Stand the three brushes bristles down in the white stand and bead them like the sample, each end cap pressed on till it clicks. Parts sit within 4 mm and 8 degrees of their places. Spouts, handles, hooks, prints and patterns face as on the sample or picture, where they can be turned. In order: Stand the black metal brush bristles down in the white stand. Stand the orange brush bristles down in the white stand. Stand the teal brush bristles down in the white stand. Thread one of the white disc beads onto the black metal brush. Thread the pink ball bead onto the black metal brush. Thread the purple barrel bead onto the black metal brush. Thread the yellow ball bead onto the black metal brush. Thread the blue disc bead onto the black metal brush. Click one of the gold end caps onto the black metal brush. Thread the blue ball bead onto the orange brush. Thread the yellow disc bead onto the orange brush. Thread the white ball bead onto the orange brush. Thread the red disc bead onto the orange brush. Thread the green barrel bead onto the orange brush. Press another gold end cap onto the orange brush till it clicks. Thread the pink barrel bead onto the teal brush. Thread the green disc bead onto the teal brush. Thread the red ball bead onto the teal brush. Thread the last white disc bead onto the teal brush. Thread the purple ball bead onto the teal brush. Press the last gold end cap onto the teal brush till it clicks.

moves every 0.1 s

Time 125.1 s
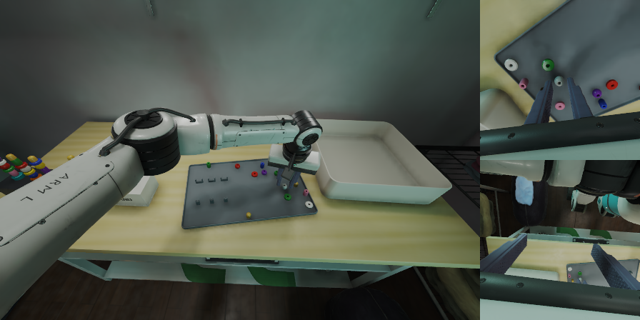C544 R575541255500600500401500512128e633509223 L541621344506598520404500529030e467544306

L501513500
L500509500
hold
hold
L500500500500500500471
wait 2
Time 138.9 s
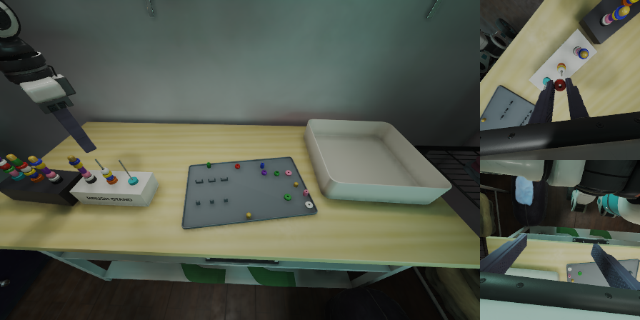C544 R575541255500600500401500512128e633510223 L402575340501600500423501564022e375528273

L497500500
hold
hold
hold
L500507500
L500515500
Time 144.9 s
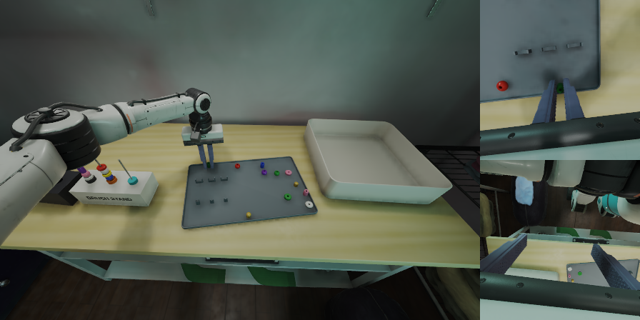C544 R575541255500600500401500512128e633509223 L472624369500600500401500487014e429545309

L499483499
L493471497e486482497
L485463493e479478496
L474464489e468481491
L465470484499499500500e462483487
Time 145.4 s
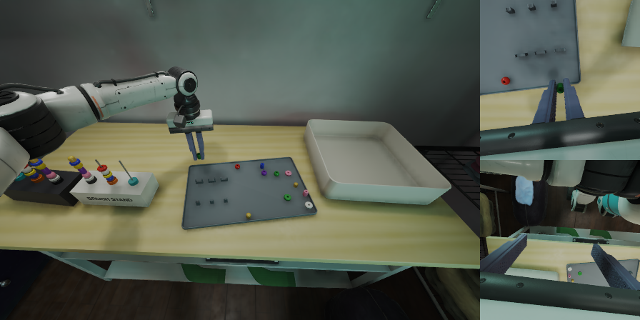C544 R575542255500600500401500512128e633510223 L464608365500600501401500487014e419537307

L460473482
L459474482499499500500
L460473482
L460474482499499500500
L460474482
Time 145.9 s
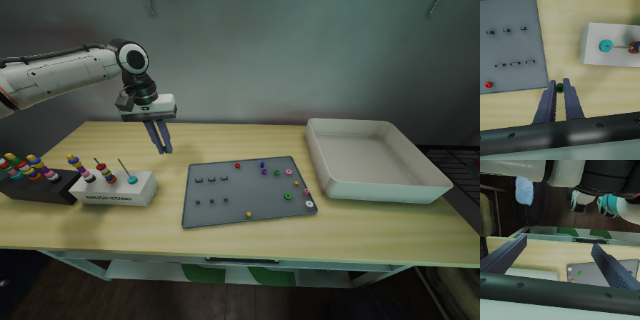C544 R575540255500600500401500512128e633509223 L441592356500600501401500485014e398529297

L459474482499499500500
L459475482e473491475
L459476482500499501500e476491476
L458478482500499501500
L457481482499499500500
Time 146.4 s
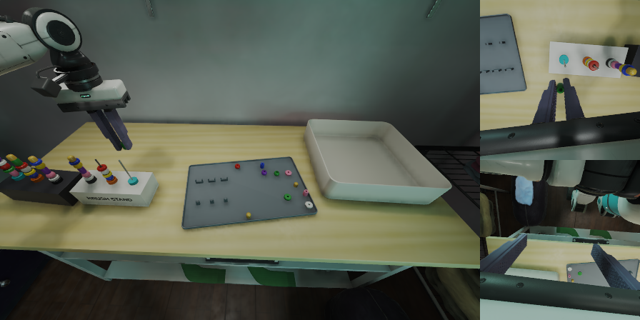C544 R575541255500600500401500512128e633510223 L418580346500600501401500484014e383527283

L457486481499499500500
L459490482
L469494486500499501500
L480498492
L491500497
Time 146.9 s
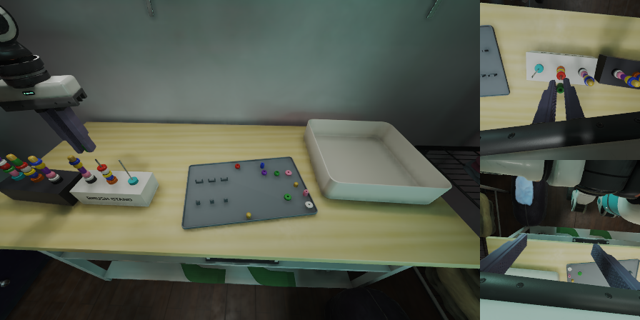C544 R575541255500600500401500512128e633510223 L401576339500600500402500482014e374528271

L498500499
hold
hold
L500508500
L500516500
L500519500
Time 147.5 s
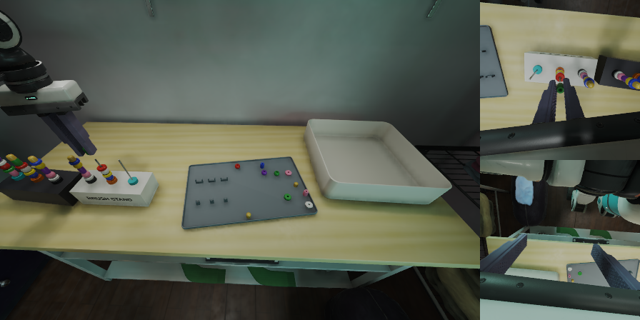C544 R575541255500600500401500512128e633509223 L401579339500600500402500482014e374530271

L500517500
L500517500
L500517500
L500516500
L500514500500500500510
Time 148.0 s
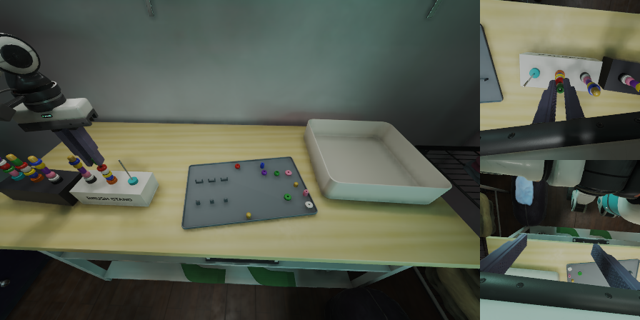C544 R575541255500600500401500512128e633509223 L401589339500600500402500482014e373532270

L500508500
hold
hold
hold
hold
L500492500e501494501
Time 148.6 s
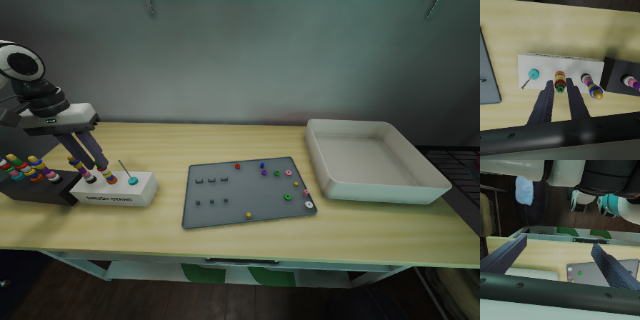C544 R575541255500600500401500512128e633509223 L401591339500600500402500482024e373533270

L501483500
L504470499
L510463498
L526473496
L542490493
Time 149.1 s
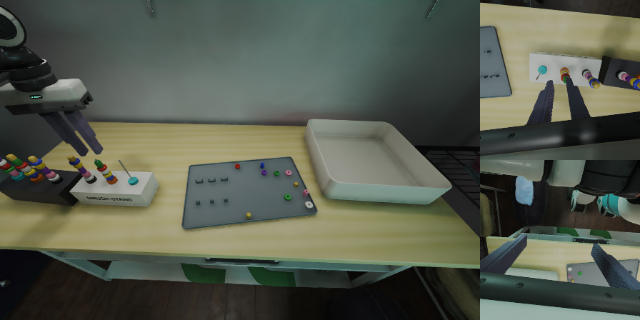C544 R575541255500600500401500512128e633510223 L407577338500600501402500482024e375528272

L548502491
L549509491e510495514
L549515491e511496515
L548517491e513498517
L547520492
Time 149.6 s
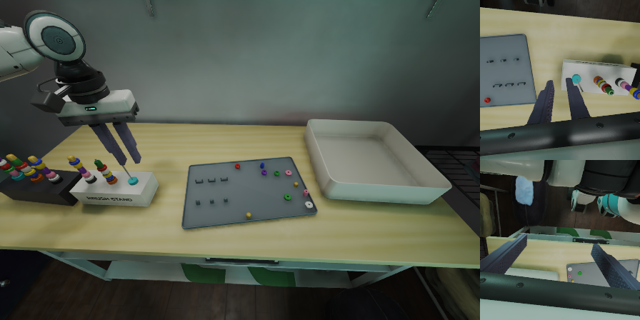C544 R575541255500600500401500512128e633509223 L434582332499600500402499482024e381526281

L546521492
L546522492
L546522492
L546522492500500499500
L545521492e527503522
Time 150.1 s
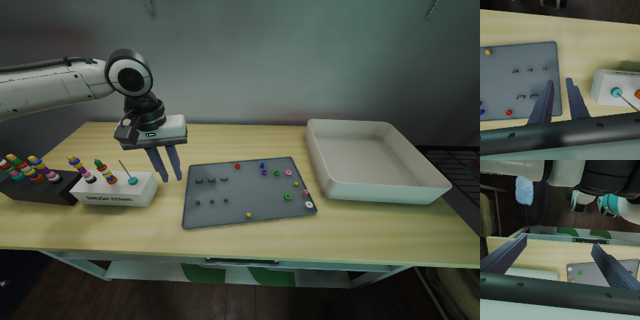C544 R575541255500600500401500512128e633509223 L459594328499600500402499482024e393529293

L545522491e529501521
L546522492
L546522492
L546521492
L545521492
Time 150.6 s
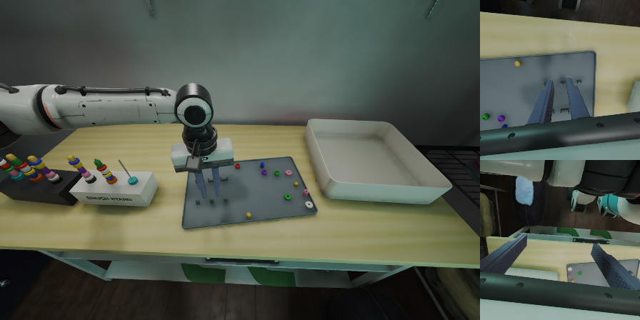C544 R575541255500600500401500512128e633509223 L482605323499600500402499482024e412532304

L545521492
L544521493e539509511
L541520493
L531514495
L519509496
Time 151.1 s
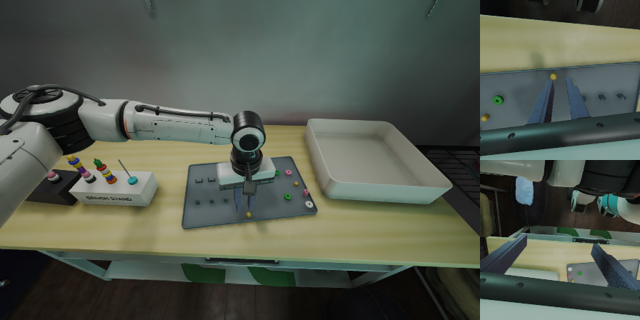C544 R575541255500600500401500512128e632509223 L506616318499600500402499482024e433537310

L509504498
hold
hold
L500500500
L500501500
L500504500
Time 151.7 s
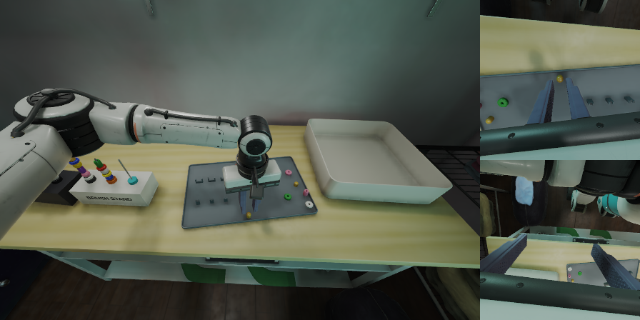C544 R575541255500600500401500512128e633509223 L509618318500600500402500482024e435538310

L500508500
L500513500
L500515500
L500512500
L500509500
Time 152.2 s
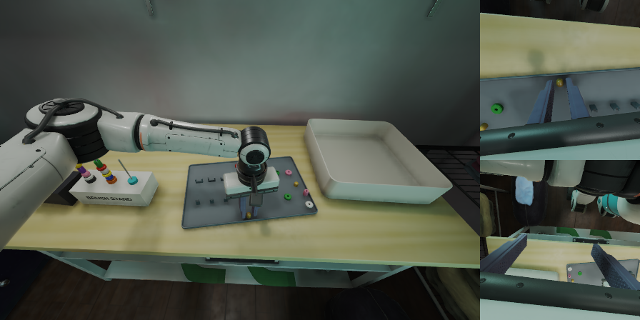C544 R575541255500600500401500512128e633509223 L509624318500600500402500482024e436541310

hold
hold
L500500500500500500476
hold
hold
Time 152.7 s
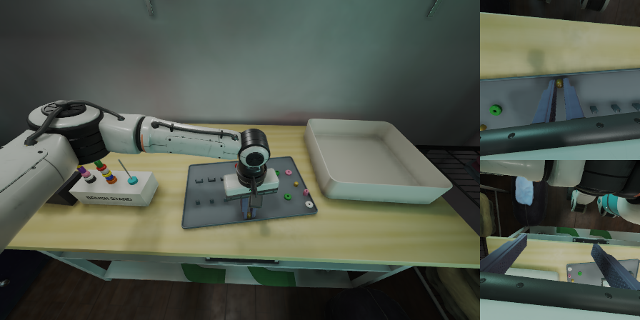C544 R575541255500600500401500512128e633509223 L509625318500600500402500482014e436542310

hold
hold
hold
L499492500
L498482500
L490470502e487482500
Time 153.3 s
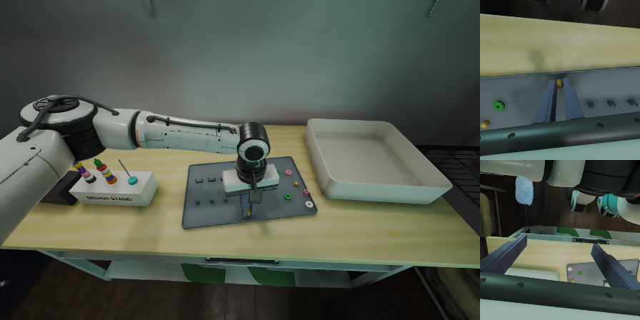C544 R575541255500600500401500512128e633509223 L508620318500600500402500482014e435540310

L478464504e478477497
L465468507e466482494
L455476509e459488490
L451479510e455490486
L450481509e456492483
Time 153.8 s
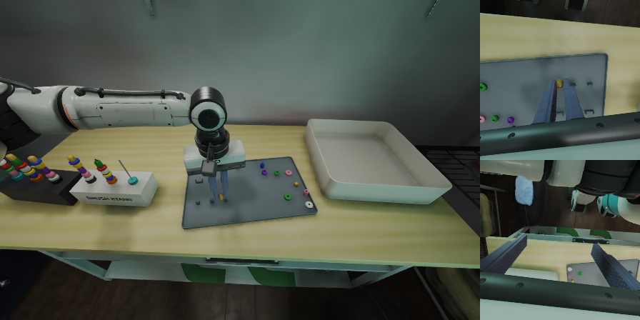C544 R575541255500600500401500512128e633510223 L486604323501600501402501482014e415532306

L451480510e459492481
L451480510e464492480
L451480510e466492478
L451480510
L451481510
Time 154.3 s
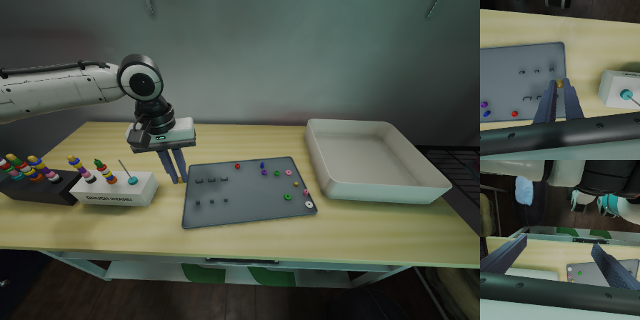C544 R575541255500600500401500512128e633509223 L459593328501600500402501482014e394528294

L450480510
L450480510
L451480510
L451480509e483495479
L451480509
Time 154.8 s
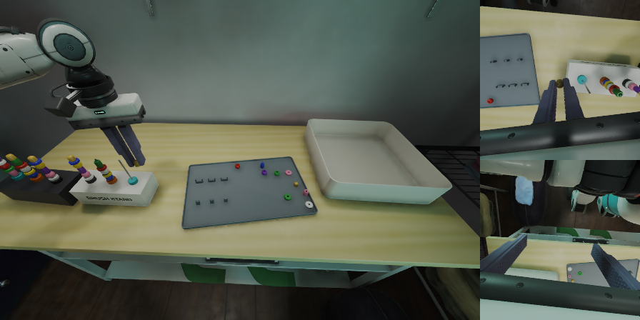C544 R575541255500600500401500512128e633509223 L432582334501600500402501482014e381527281

L451482510
L450484511
L450488510
L452493509
L463499507
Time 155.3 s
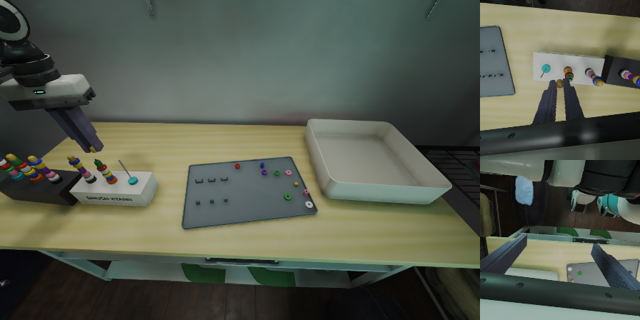C544 R575541255500600500401500512128e633509223 L405576339501600500402501482014e376528273

L477503505
L490503503
L498501501
hold
hold
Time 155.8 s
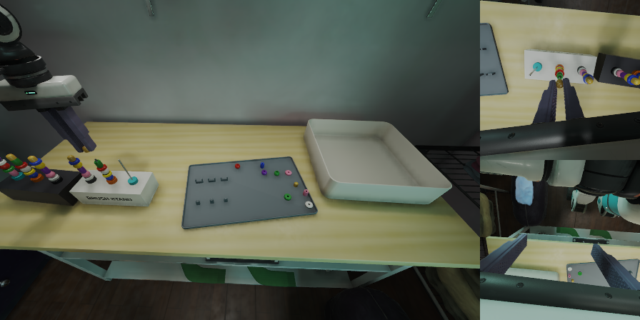C544 R575541255500600500401500512128e633509223 L401576340500600500402500482014e375528272

L500507500
L500515500
L500517500
L500516500
L500514500
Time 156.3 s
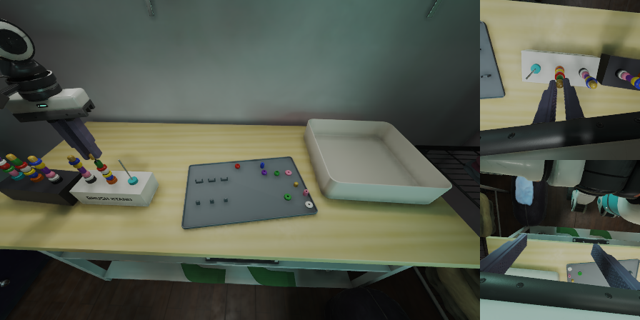C544 R575541255500600500401500512128e633509223 L401584340500600500402500482014e374530272

L500511500e499499498
L500509500
L500509500
L500513500
L499515500
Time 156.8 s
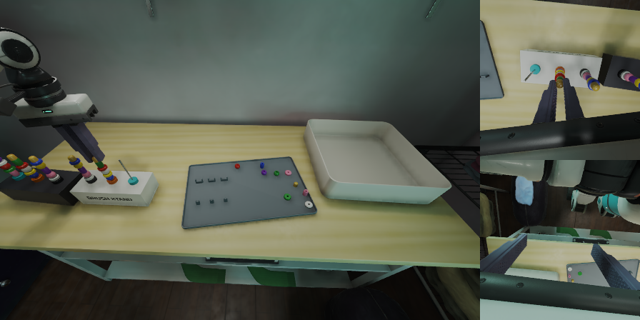C544 R575541255500600500401500512128e632510223 L401586341500600501402500482014e374530272

L499515500
hold
hold
L499511499
L499506499
L499501500
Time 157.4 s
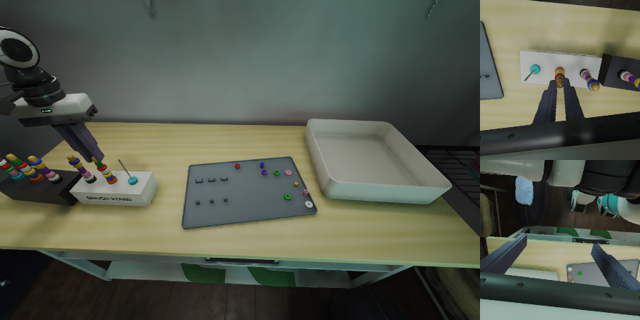C544 R575541255500600500401500512128e633509223 L401586341500600500402500482014e374530271

L500497500
L500496500
hold
hold
hold
L500502500
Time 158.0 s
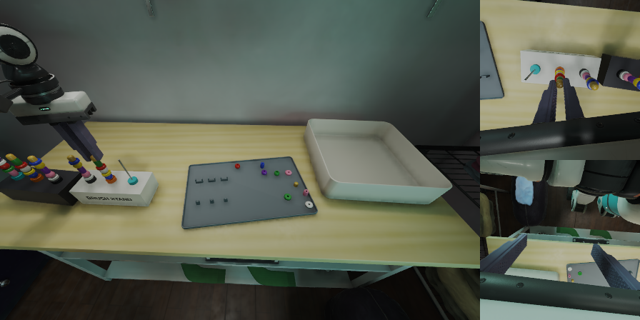C544 R575541255500600500401500512128e633509223 L401585340500600500402500482014e374530271

L500504500500500500511
L500504500
hold
hold
hold
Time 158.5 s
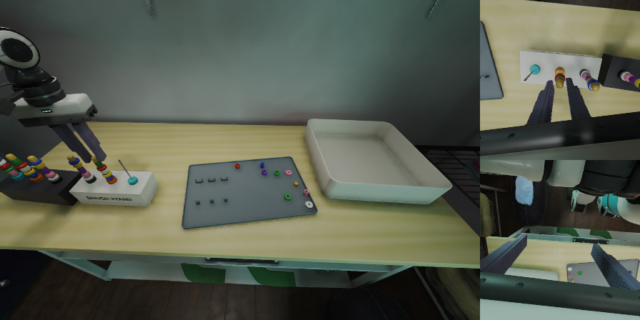C544 R575541255500600500401500512128e633509223 L401586340500600500402500482025e374530271

hold
L500492500
L501482500
L505469500
L512463500501502499500
